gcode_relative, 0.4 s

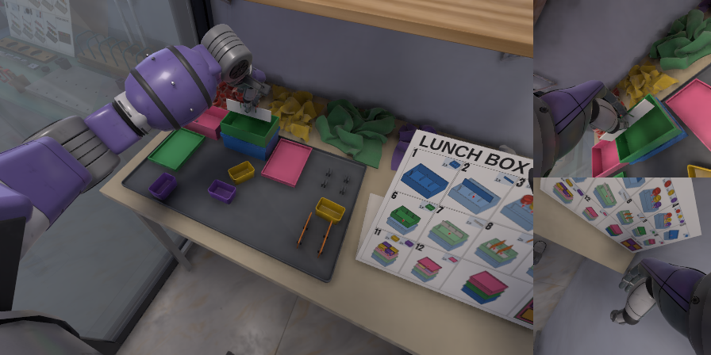R 261 -273 281, -79 -26 -55, 60 -48 -64, 46, tips 15 16 124, 21 78 125, 4 78 125, -12 79 122. L 605 288 144, 1 19 -98, -100 2 0, 0, tips 15 -42 124, 23 -54 125, 6 -54 126, -11 -43 55. Base. Head 24 54. Camera 135 30 566, 54 24 -81, 41 -91 0

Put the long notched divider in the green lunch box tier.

T1 G91 G1 X0.0 Y0.0 Z0.0 A0.0 B0.0 C0.0 S46.1
T2 G91 G1 X-3.7 Y-2.3 Z-8.6 A2.6 B-7.6 C-2.6 S0.0
